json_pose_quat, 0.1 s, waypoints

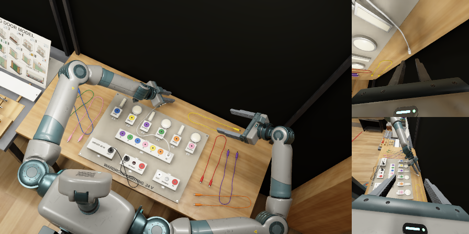R 629 -310 388, 14 80 -58, 98 -17 0, 100. L 787 -2 65, 53 -45 -72, 66 75 1, 36. Base. Camera -93 -246 1751, 42 9 -90, 42 -90 11
{"right": {"position": [0.629, -0.310, 0.388], "rotation": [0.294, -0.681, -0.572, -0.350], "gripper": 0.100}, "left": {"position": [0.787, -0.002, 0.065], "rotation": [0.352, 0.327, 0.868, -0.127], "gripper": 0.036}, "base": [0.000, 0.000, 0.000]}

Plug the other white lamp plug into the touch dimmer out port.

{"right": {"position": [0.628, -0.310, 0.389], "rotation": [0.289, -0.685, -0.570, -0.350]}, "left": {"position": [0.790, 0.000, 0.061], "rotation": [0.354, 0.327, 0.867, -0.129]}, "base": [0.000, -0.001, 0.000]}
